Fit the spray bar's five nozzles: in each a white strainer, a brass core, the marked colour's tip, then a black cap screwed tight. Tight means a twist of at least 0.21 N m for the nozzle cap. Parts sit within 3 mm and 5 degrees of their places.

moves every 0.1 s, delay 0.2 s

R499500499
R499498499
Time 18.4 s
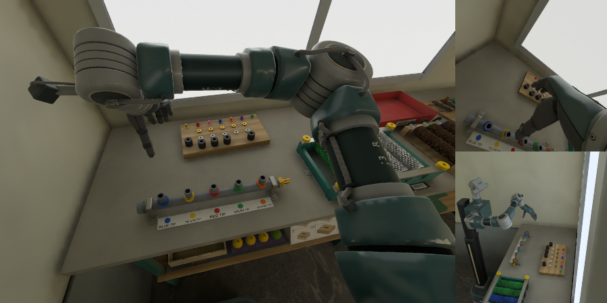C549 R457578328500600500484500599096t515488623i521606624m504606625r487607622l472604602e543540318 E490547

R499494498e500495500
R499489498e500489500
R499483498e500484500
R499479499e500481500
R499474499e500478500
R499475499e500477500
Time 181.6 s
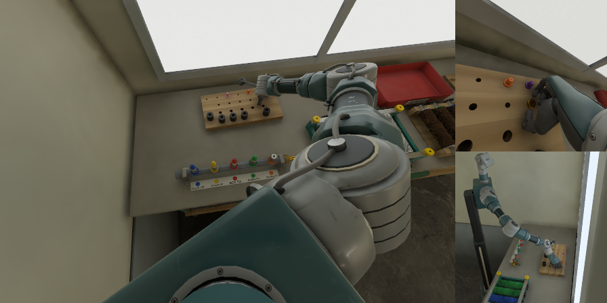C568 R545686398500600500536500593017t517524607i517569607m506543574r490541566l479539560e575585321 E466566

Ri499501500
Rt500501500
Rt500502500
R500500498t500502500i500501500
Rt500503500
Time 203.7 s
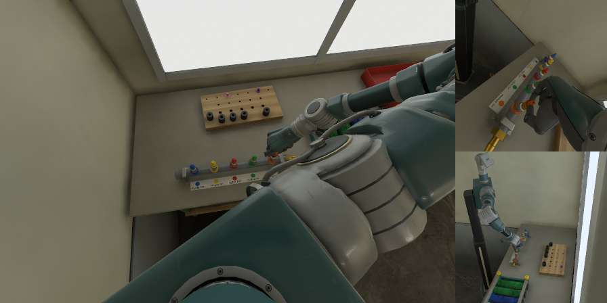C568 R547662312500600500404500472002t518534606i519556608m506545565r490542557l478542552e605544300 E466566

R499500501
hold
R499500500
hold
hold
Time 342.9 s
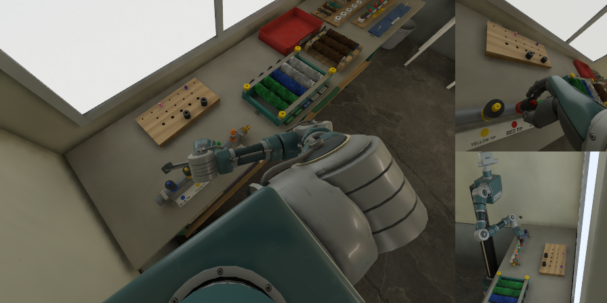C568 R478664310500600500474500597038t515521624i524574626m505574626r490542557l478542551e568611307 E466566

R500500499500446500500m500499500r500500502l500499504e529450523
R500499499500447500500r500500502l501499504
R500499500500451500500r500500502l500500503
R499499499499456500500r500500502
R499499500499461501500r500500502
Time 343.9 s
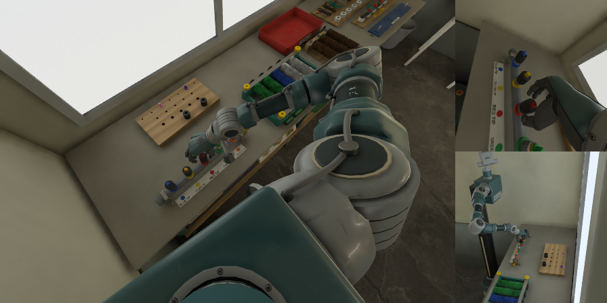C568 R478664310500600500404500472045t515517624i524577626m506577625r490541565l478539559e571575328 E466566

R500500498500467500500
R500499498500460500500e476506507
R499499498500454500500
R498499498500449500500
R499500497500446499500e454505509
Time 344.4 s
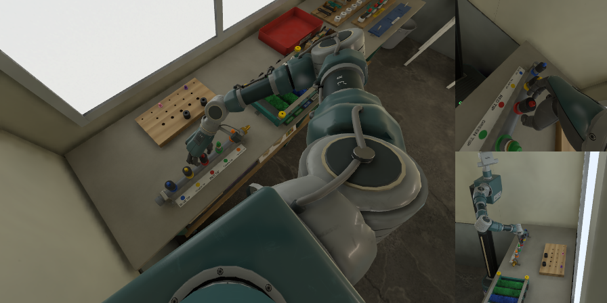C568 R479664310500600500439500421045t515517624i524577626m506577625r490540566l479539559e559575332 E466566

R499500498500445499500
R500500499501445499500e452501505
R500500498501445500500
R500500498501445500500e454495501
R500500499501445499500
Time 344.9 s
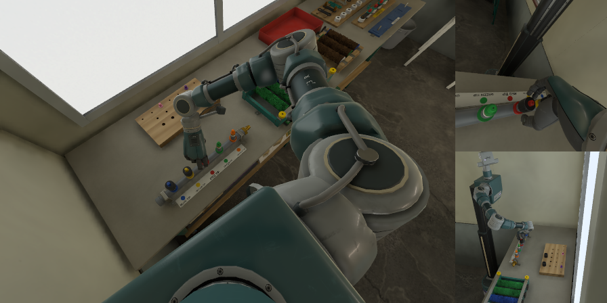C568 R479664310499600499542499409045t515517624i524577626m506577625r490540566l479539559e536577336 E466566

R500500499501445499500
R500500498501446500500e467493496
R500500499501450500500
R500500499501459500500
R500500499501472500500
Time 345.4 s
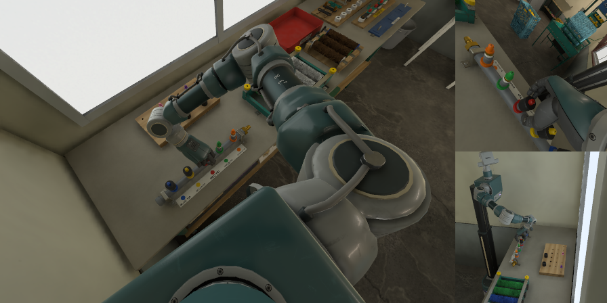C568 R479664310500600499597500476045t515517624i524577626m506577625r490540566l479539559e517573335 E466566

R500500499501486500500
R500500498
hold
hold
Rt500505500i499494500m500495500
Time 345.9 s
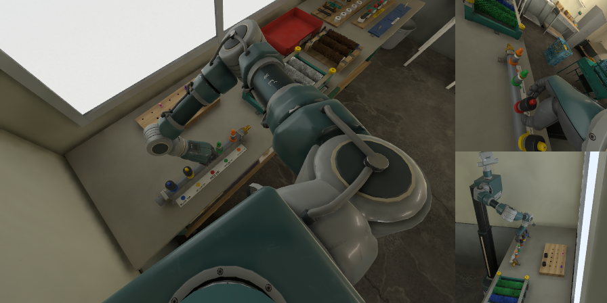C568 R479664310500600500599500511045t515517624i524577626m506577625r490540566l479539559e514572334 E466566

hold
Rt500505500i500493500m500495500
Rt500505500i500494500m500495500
Ri500493500m500495500
R500499499t500504500i500499500m500495500
Rt500505500i500500499m500495500
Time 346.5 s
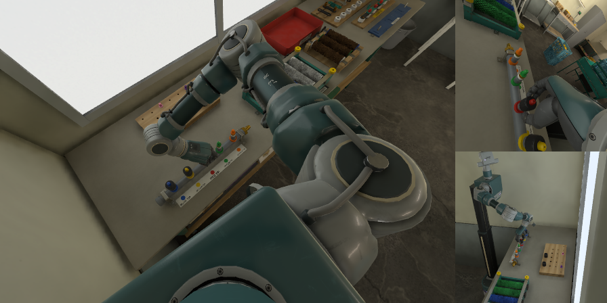C568 R479664310500600500599500510032t515523625i524569626m506570626r490540566l479539559e514572334 E466566

Rt500505500m500494500
Rt500502499i500496499m500498499
Rt501506498i499492499m500496498r500501499l500500499
Rt501511496i499490498m500493496r500500497l500500497
Rt501514497i499490498m500492497l501500497
R499500499500507500500t501514497r500500497
R499500499500521500500t501513497r500500497l501501498
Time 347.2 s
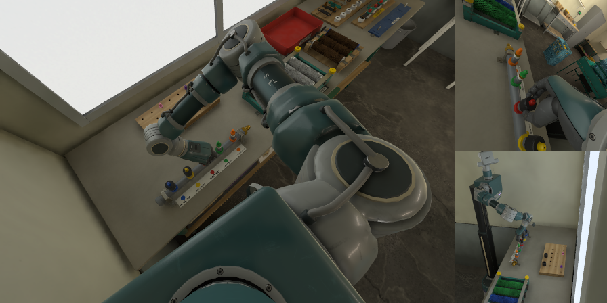C568 R479664310500600500599500510024t515527624i524567626m506566625r490540564l479539557e514572334 E466566

R499500499500535500500i498491498l500500498e515504503
R500500499500545500500r500500497l500500498
R499500498500551500500t503513497r500500497l500500498
R500500498499553500500t503511497i498492498l500501498e534507503
R500500498499553501500t502508498i499493498m500495498r500501497l500501498
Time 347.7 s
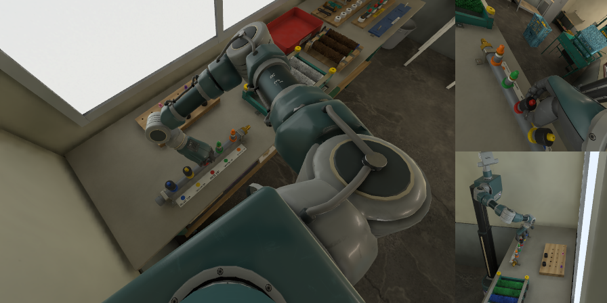C568 R479664310501600500585499447024t515528624i524567626m506566625r490540560l479539554e523575335 E466566

R500500498500553501500t501509498l500501498
R500499498500553500500t501510497e544502499
R500499498500552500500i498494499r500501499l500501499
R499500498500552500500
R500499498500551501500e546496493
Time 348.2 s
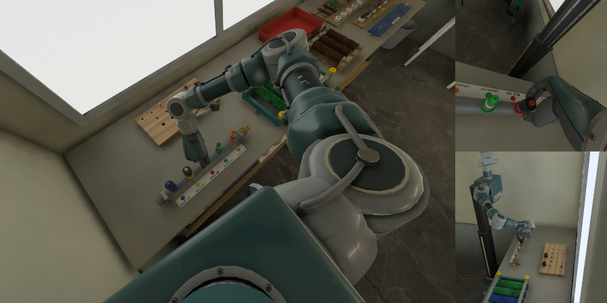C568 R479665310501600500504500400025t515526624i524566625m506566625r490541557l478541551e544577335 E466566

R500499498500548501500t501511498i499495499m500497499r499502499
R499499498500542501500
R499499498500535501500t502514497i499494498m500496498e524492494
R499500498500530500500t503515496m500495498
R499499498500527500500t503516496i499494498
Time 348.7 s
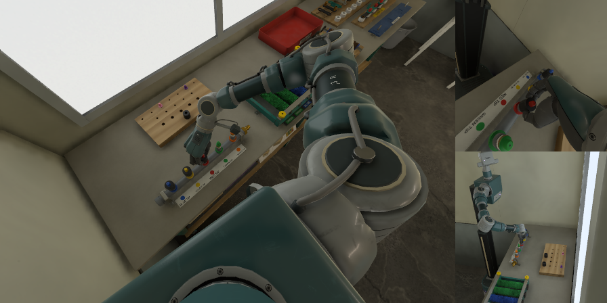C568 R479664310500600500429500429025t514526624i524566626m506565625r490543556l478542551e563574331 E466566

R499499498500524501500
R499499497500523501500t503516496
R499499497500522500500t503515496
R499499497500522500500
R499499497500522500500
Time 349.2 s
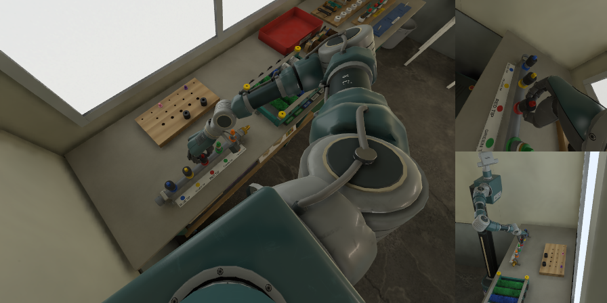C568 R479665310500600500407499464024t514526624i524566625m506565625r490543556l478542551e569572329 E466566

R499499497500522500500
R499499497501523500500
R499499497501525500500
R499499498501527500500t505516496
R499500498500530500500
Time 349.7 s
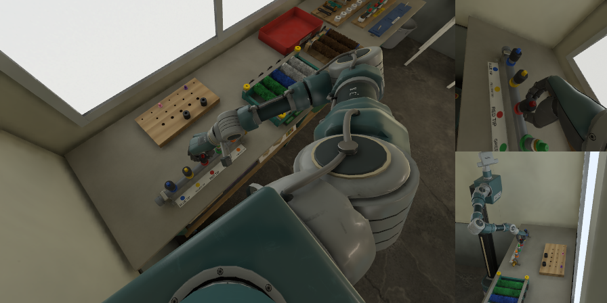C568 R479665309500600500400500509024t513527624i524566625m506566625r490543556l478542551e577582321 E466566

R499499497500534500500
R499499497501538500500
R499500497501542500500e487532487
R499500497500545500500t506515496i499493498m499493497
R499500498500547500500
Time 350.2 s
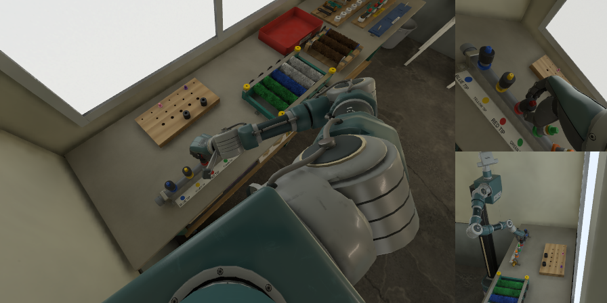C568 R478665309499600500420500561024t513527624i524566625m506566625r490543556l478542551e576596314 E466566

R499500497501545499500
R499500497501539499500e471533484
R499500497500528499500
R499499498500514499500
hold
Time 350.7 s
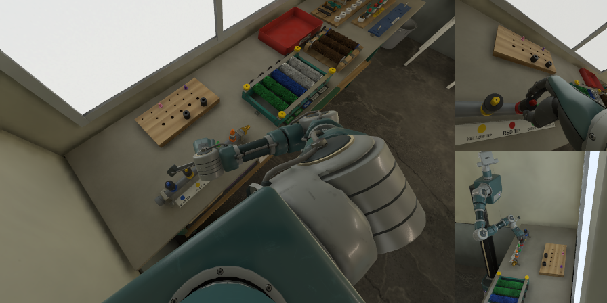C568 R478665310499600500484499599024t515528624i524567625m505566625r490543556l478542551e563614306 E466566

hold
R499500498500499499500t504511497i499493498m500495498
Rt501504499i499497499m500498499
R499499498500499499500t500499500i500501500m500501500
Rt500499500i500501500m500501500
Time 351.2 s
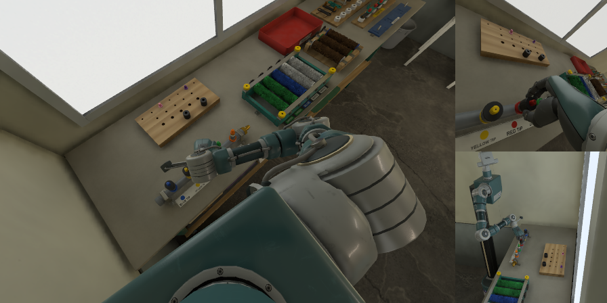C568 R478665310499600500491500600024t515527624i524567625m505566625r490543556l478542551e562615306 E466566

R499500498500499499500t500498500i500502500m500502500
R500500498500496499500t500498500i500502500m500502500
R500500498500484500500t500495500i500505500m500505500r500500501l500500501
R500500499500470500500t500492500i500507500m501509500r500498504
R501500500500457500500m501509500r500499503l501498505e531461520
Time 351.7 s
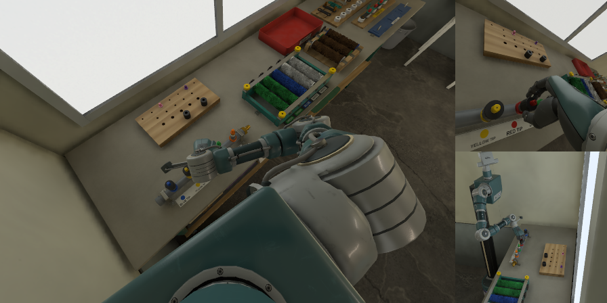C568 R478665310500600500480500598032t514524624i524571625m505571625r490543556l478542551e564613307 E466566

R501499499500449499500t501496500m501504500r500498506l501499503
R501499499500446499500r500500504l501498505
R500499499500447500500r500500504l500499504
R499499499500452501500m500499500r500500502l500499504e509459518
R499499499500457501500r500500502
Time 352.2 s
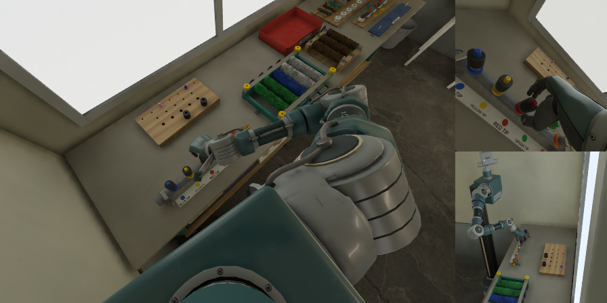C568 R478665309500600500408500539045t515517624i524576625m506577625r490541563l478539558e578592316 E466566

R499500500500462500500
R499500500499466500500r500500502
R499499500499469500500r500499501
R499499500500472500500
R499500499500473500500
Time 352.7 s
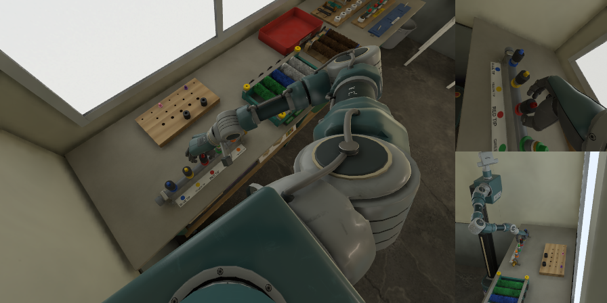C568 R478665309500600500403500475044t515517624i524576625m506577625r490541566l478539559e572576327 E466566

R500500499500473500500
R500500499500471500500
R500499498500466500500
R500499497500459500500
R499499497500452500500e467508508
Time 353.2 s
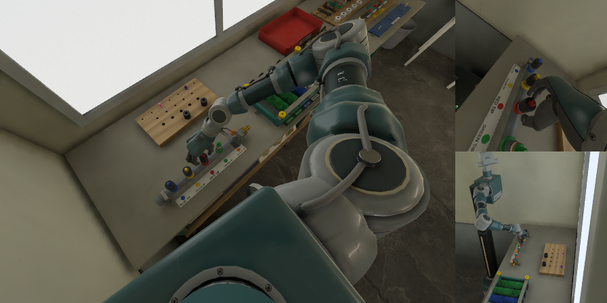C568 R479665310500600500431500427044t515517624i524576625m506577625r490540566l478539559e562572332 E466566

R498500498500448500500
R498500499500446500500
R500500498501446499500e452503505
R500500498501446500500
R500500499501445500500e452497501
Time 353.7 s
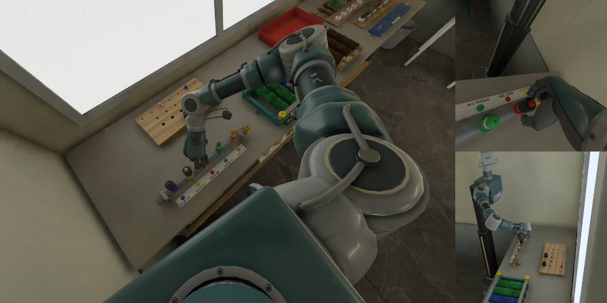C568 R479665310500600499520499402044t515517624i524576625m506577625r490540566l478539559e542575336 E466566

R501500499501445499500
R500499499502446499500e457495497
R500500499501446500500
R500500499501451500500e469492496
R500500499501459500500
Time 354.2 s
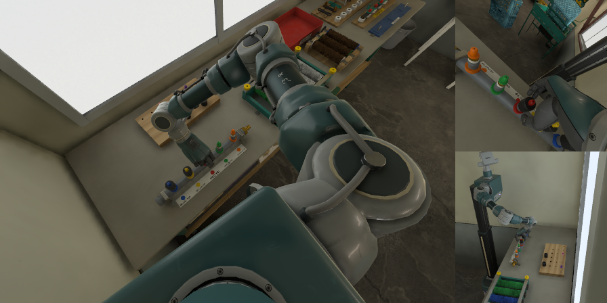C568 R479665310500600499589499455044t515517624i524576625m506577625r490540566l478539559e520573335 E466566

R499500499501473500500
R500500499500488500500
hold
hold
R499500498501500500500
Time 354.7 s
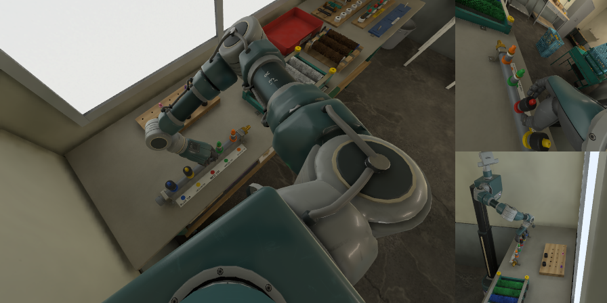C568 R479665310500600499600500496044t515517624i524576625m506577625r490540566l478539559e514571335 E466566

hold
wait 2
Rt500502500i500497500m500497500
Rt500505500i500495500m500495500
R500499499i500495500
Ri500495500m500495500
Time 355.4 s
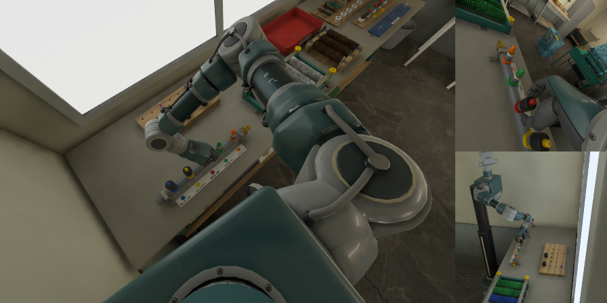C568 R479665310500600500600500496042t515518624i524575625m506575625r490540566l478539559e514571335 E466566

Rt500503500i500495500m500495500
Rt500503500i500495500m500495500
Rt500503500i500499500m500495500
Rt500503500m500495500
Rt500503500m500501500
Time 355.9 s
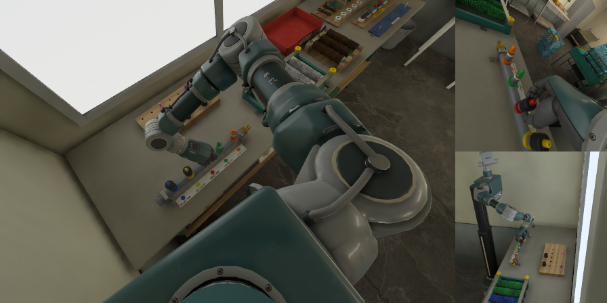C568 R479665310500600500600500496029t515524624i524569626m506567625r490540566l478539559e514571335 E466566

Rt500504501m500501500
Rt500504500
Rt500507498i499494499m500493498l501500499
Rt501515495i498489497m500488496r500500497l501500497
Rt502523492i498485496m499485494
R500499498500503500500r500500497
R499499498500515500500t502523492i498486496m499486495r500500497l501501497
R499499498500529500500m500487495
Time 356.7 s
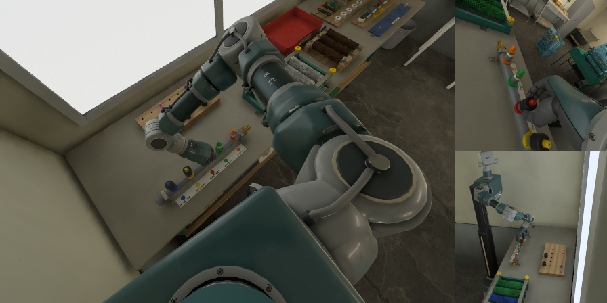C568 R479665310500600500600500494024t515528624i524567625m506566625r490540563l479539557e514571335 E466566

R500499498500542500500t502523492r500500497e522507503
R500500498500550500500r500501497l500500498
R500499498500553500500e536505504
R500499498499554501500
R500499498499554501500r500501498l500501498e544503501
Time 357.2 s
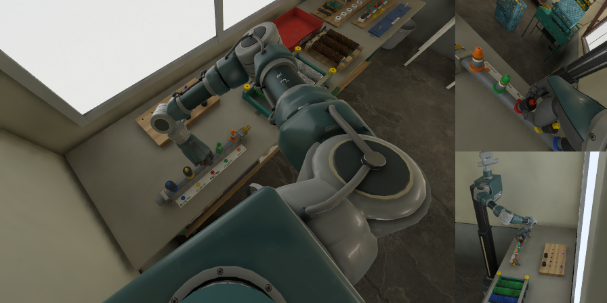C568 R479665310501600500561500420023t516528624i524567625m506565625r490541558l479540553e527574336 E466566

R500499498500553500500
R499499498500553500500e546499497
R500499498500553501500i498488497r500501499l500501499
R500499498500550501500e544495493
R499499497500547500500
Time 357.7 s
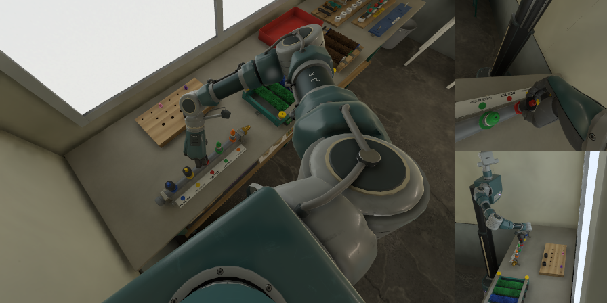C568 R479665310500600500476500403023t516527624i524566625m506565625r490542557l478541551e550574334 E466566

R499499497500540500500
R499499497500533501500
R499499497500527501500e514492497
R499499497500523500500m500489496r499501499
R499499497500521500500
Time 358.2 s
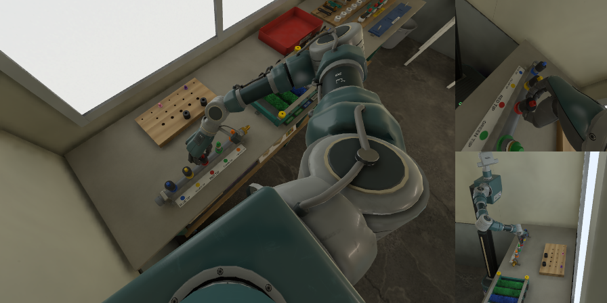C568 R479665310500600500419500441023t515527624i524566625m506564625r490542556l478542551e564571332 E466566

R499499497500520500500
R499499496501519500500
R499499496501519500500t503526491
R499499497500520500500
R499499497501521500500
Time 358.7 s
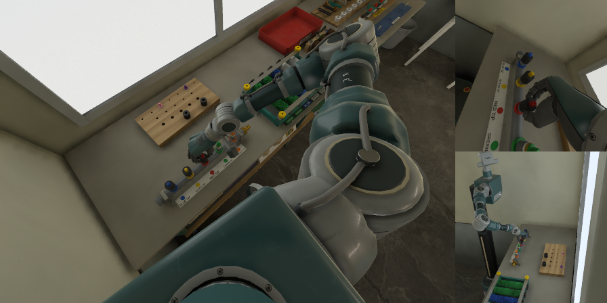C568 R479665309500600499403500475024t514527624i524565625m506565625r489543556l478542551e570572329 E466566

R499499497501522500500
R500499497501523500500
R500500497501525500500t506526491m500488495
R499500498501527500500
R499499498501527500500
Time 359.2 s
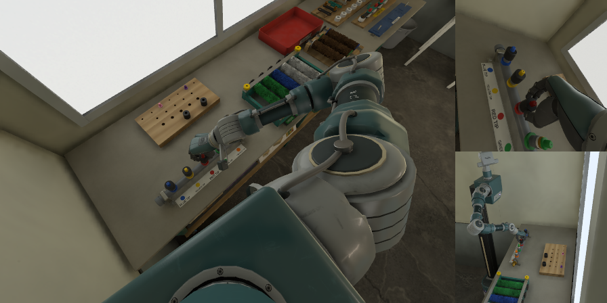C568 R479665309500600499401500517023t513527624i524566625m506566626r489543556l478542551e577583321 E466566

R499499498501527500500
R499499498501527500500t509525491
R500499498501527500500
R500499498501527499500t511525492m499485494e490520493
R500500498501527499500
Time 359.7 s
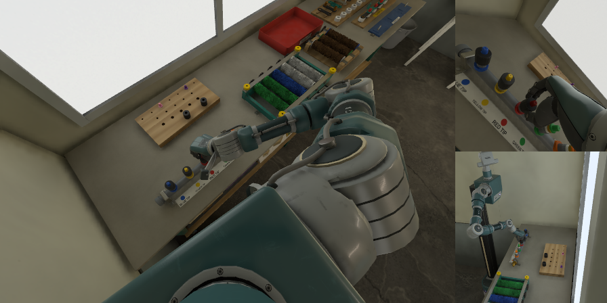C568 R479665309499600499421499561023t510528623i524566625m507567626r489543556l478542551e577594315 E466566

R500500498501526499500t513524492
R500499498501524499500
R500500498500516499500t516525491m498484493
hold
R501500499
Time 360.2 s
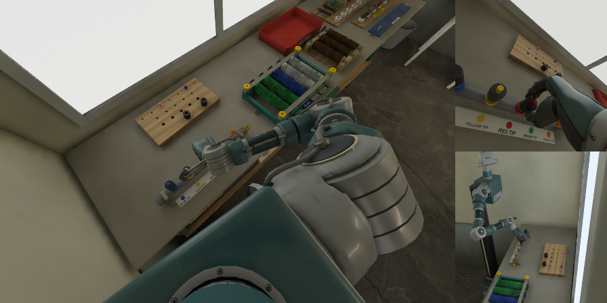C568 R479665309499600500451500587023t510529623i525565625m507568626r489543556l478542551e571604311 E466566

Rt515524491i497489496
R501500499501503499500
R501500499501509499500
R501500499501515499500e489510497
R501500499500512499500
hold
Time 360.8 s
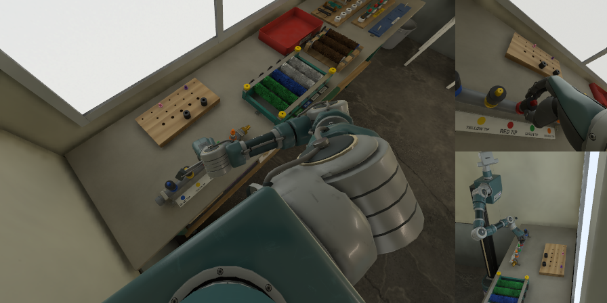C568 R479665309499600500458500591023t512529623i525565625m506568626r489543556l478542551e569607310 E466566

hold
R501499499501502500500t512518494i497492497m500487495
R501500499501503499500t504506499i499497499m500495499
Rt500499500i500501500m500501500
Rt500499500i500501500
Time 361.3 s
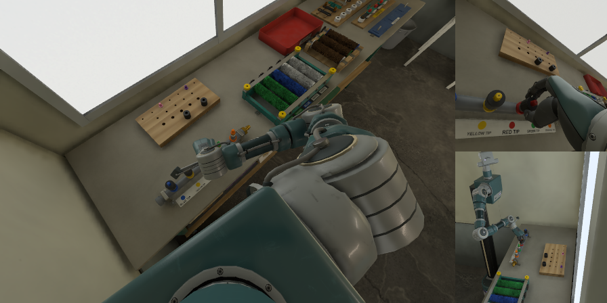C568 R479665309499600500465499594023t512529623i525565625m506568626r489543556l478542551e568608310 E466566

Rt501498500i500502500m500502500
R501500499500501500500t501498500i500502500m500502500
R500499499t501494500i499505500m500505500r500499501l500499501
R500497499t502491500i499510500m500507499r500499502
R500492499t502492501i498509500m500505499r500498506l500499504
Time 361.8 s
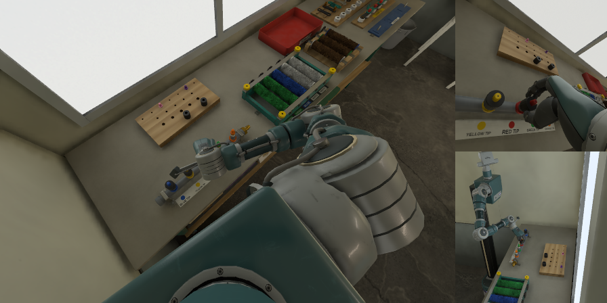C568 R479665310500600500467500594031t512525624i525570625m506572626r489543556l478541551e567608310 E466566

R499485499500499500500i499505500r500499504
R498476500i499500500l501499506
R497471504500498500500i500499500r501498503
R492476517500496500500t501500500r501498504l501499504
R486484532501493500500
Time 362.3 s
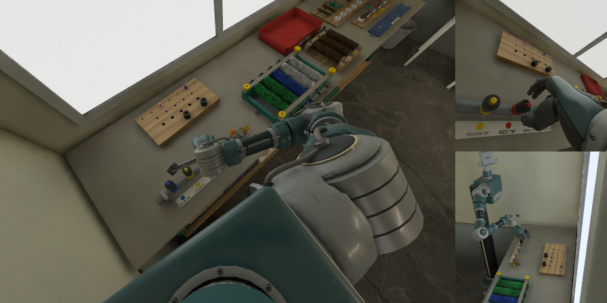C568 R478655311499600500464500593045t514517625i524577625m506577625r490540562l478540558e567606312 E466566

R482494542501492500500r500500502e498481516
R481501545500491500500
R481504546500491500500r500501501
R482504545500491500500
R481504545500491500500
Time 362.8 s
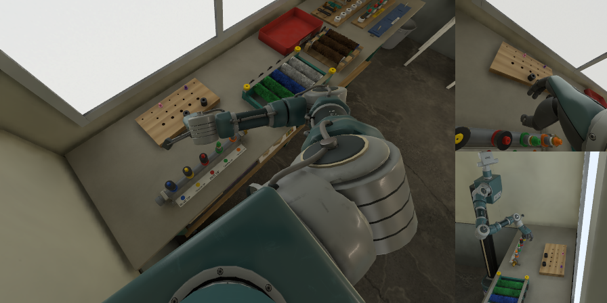C568 R469654335500600500450500587045t515517624i524577625m506577625r491539565l479539559e565598319 E466566

R481504545501491500500
R481504545501491501500r499500501e485492511
R481506545500491501500e482492511
R483513542500492500500e479497508
R485521536501493500500e477502505
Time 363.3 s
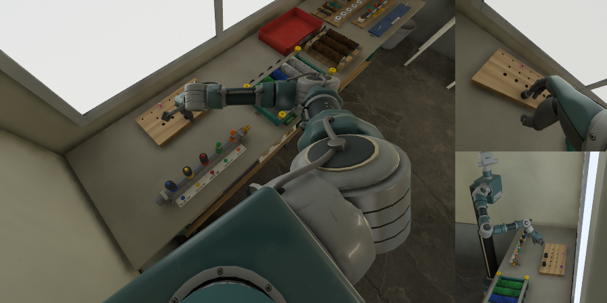C568 R460656357500600500438500578045t515517624i524577625m506577625r490540566l479539559e557594325 E466566

R490528524501495500500
R494531513501497501500
R498527503
R500518499
R500509499
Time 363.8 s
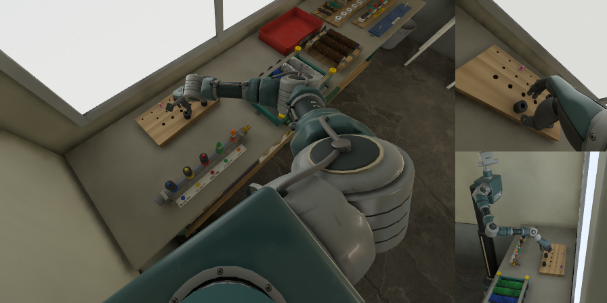C568 R455670369499600500432500573045t515517624i524577625m506577625r490540566l479539559e548597325 E466566

hold
hold
hold
R499506499
R498512499
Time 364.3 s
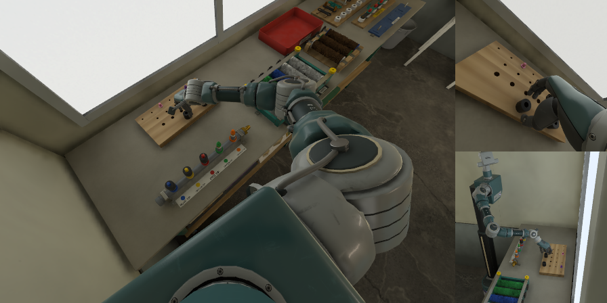C568 R455672370499600500432499573045t515517624i524577625m506577625r490540566l479539559e547598324 E466566

R499515499
R500512499
R500507498
hold
hold
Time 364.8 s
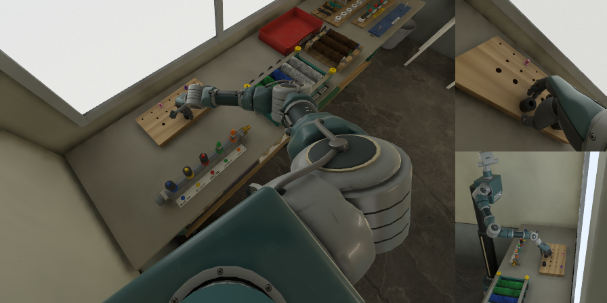C568 R455678370499600500432499573045t515517624i524577625m506577625r490540566l479539559e545601323 E466566

hold
R500499499t500505500i500495500m500495500
hold
R500499500t500505500i500495500m500495500
Rt500504500i500495500m500495500
Rt500504500i500495500m500495500
Rt500504500i500495500m500495500
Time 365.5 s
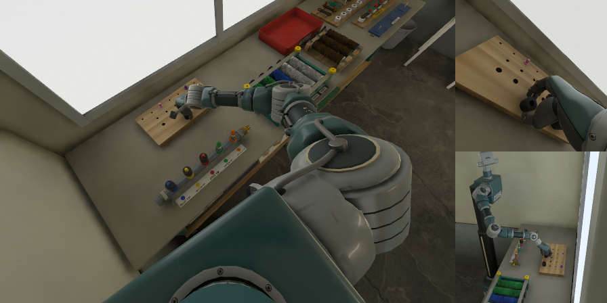C568 R455678370499600500432499573035t515522625i524572625m506572625r490540566l479539559e545601323 E466566

Rt500505500i500495500m500495500
Rt499500500i500495500m500495500
Rt500504499i500499500m500499499r500501499
Rt501511497i499497499m500497498r500501498l500500498
Rt502517495i499496498m500496497r500500497l501500497
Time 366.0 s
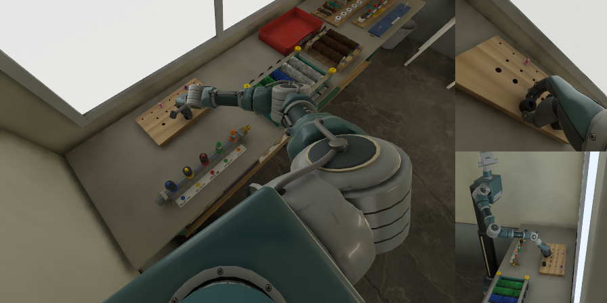C568 R454678370499600500432499573027t515523625i524566626m506565626r490540566l479539559e545601323 E466566

Rt501515496i499494498m500494498r500500497
R500495498t501514497i499492498m500492498r500500497l501501497
R500489498r500500497
R500479498r500500497l500500498
R500470497i499493498r500500497l500500498
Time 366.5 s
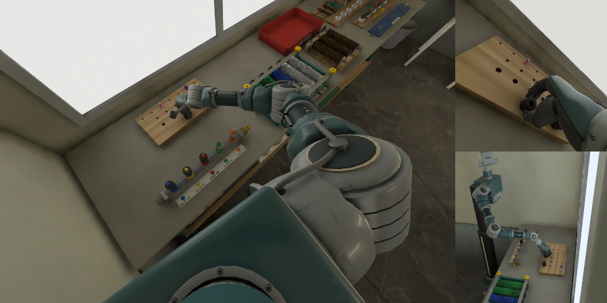C568 R455677370499600500432499573025t515526624i524567625m506566625r490540562l479540555e546600323 E466566

R502461494500498500500e513481510
R507456490500495499500m500493497r500501497l500501498
R514460482500491499500
R522471472500487500500
R528482466500484500500t501515496r500501499l500501499
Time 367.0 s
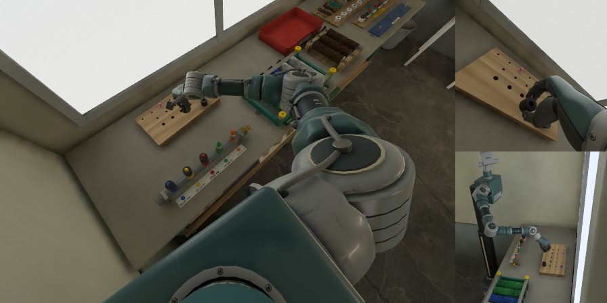C568 R457659367500600501428499570025t515526624i524566625m506566625r490541558l478540553e555591327 E466566

R529490464499482500500
R528494464499482500500
R529496464500482500500r500501499
R529497463500482499500
R529496464499483499500
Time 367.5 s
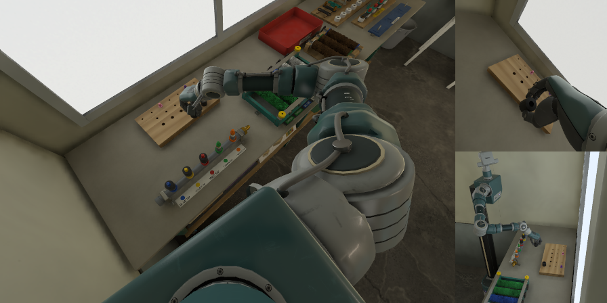C568 R473651348499600501409499542025t515526624i524566625m506566625r490542557l478542551e574582323 E466566

R529496464499483500500
R529496464500482500500
R528498465500483500500
R525501468499485500500
R519506475499488499500
